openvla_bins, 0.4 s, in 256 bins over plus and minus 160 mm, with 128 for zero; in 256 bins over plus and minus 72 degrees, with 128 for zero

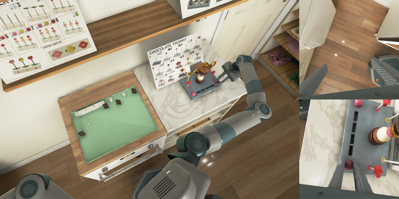R 501 -128 1336, -26 41 88, -44 -86 27, 24. L -646 664 785, 2 46 89, 52 -76 38, 128. Base. Camera 2063, -2 -46 -89

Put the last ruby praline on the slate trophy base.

126 129 135 120 132 126 34 128 128 128 128 128 128 255 128 128 128
